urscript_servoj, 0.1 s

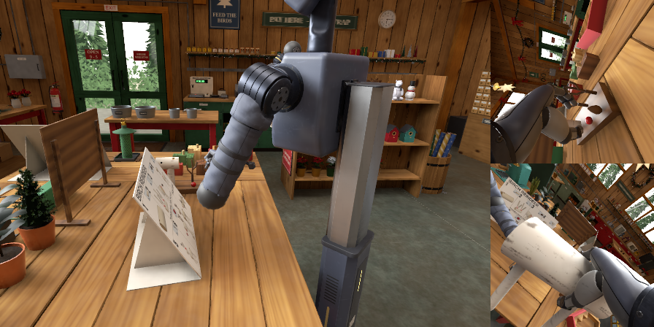R joints 50 52 -12 132 92 -93 5, 401 -186 441, 13 10 -99, 53 84 15, 70, tips 17 3 125, 18 94 126, 5 82 126, -12 85 122, -28 93 107. L joints 21 14 -60 102 -30 -66 24, 522 9 108, 54 34 -77, -75 60 -27, 43, tips 15 -18 124, 24 -76 126, 7 -76 125, -10 -40 66, -22 -39 60. Torso joints 862. Base. Camera -374 806 562, 62 -72 -33, -75 -66 2
servoj([0.8766, 0.9130, -0.2075, 2.3042, 1.6079, -1.6250, 0.0915]) # right
rq_move(69) # right
set_thumb([0.017, 0.003, 0.125]) # right
set_index([0.018, 0.094, 0.126]) # right
set_middle([0.005, 0.082, 0.126]) # right
set_ring([-0.012, 0.085, 0.122]) # right
set_little([-0.028, 0.093, 0.107]) # right
servoj([0.3582, 0.2402, -1.0509, 1.7875, -0.5217, -1.1597, 0.4105]) # left
rq_move(140) # left
set_thumb([0.015, -0.018, 0.124]) # left
set_index([0.024, -0.076, 0.126]) # left
set_middle([0.007, -0.076, 0.125]) # left
set_ring([-0.010, -0.040, 0.066]) # left
set_little([-0.022, -0.039, 0.060]) # left
set_torso([0.862])
set_base([0.000, 0.000, 0.0000])

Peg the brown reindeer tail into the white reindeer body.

servoj([0.8859, 0.9117, -0.2086, 2.3014, 1.6157, -1.6292, 0.0986]) # right
rq_move(109) # right
set_thumb([0.016, 0.044, 0.122]) # right
set_index([0.018, 0.074, 0.128]) # right
set_middle([0.006, 0.070, 0.122]) # right
set_ring([-0.012, 0.083, 0.122]) # right
set_little([-0.027, 0.088, 0.109]) # right
servoj([0.3343, 0.1810, -0.8753, 1.7849, -0.3284, -1.2098, 0.5446]) # left
set_ring([-0.010, -0.040, 0.065]) # left
set_little([-0.021, -0.039, 0.060]) # left
set_base([0.000, 0.000, 0.0003])
